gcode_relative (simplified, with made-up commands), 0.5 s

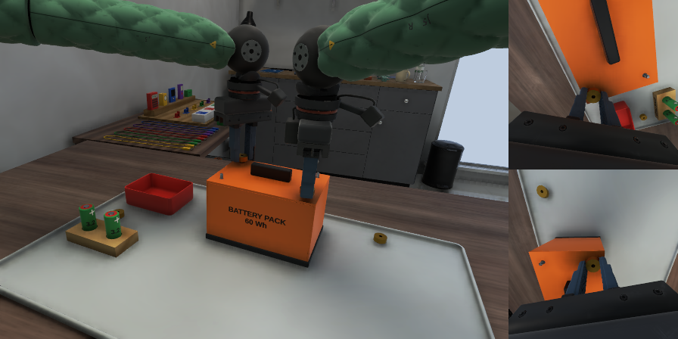R 838 -176 155, 0 0 -100, -98 -21 0, 24. L 932 -12 154, 0 0 -100, -84 55 0, 23. Camera 333 -270 389, 86 33 -38, 38 -93 5

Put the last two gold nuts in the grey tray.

T1 G91 G1 X-0.2 Y-0.1 Z0.4 A0.1 B0.0 C59.5 S14.1
T2 G91 G1 X-0.2 Y-0.1 Z0.0 A0.1 B-0.2 C59.4 S14.1
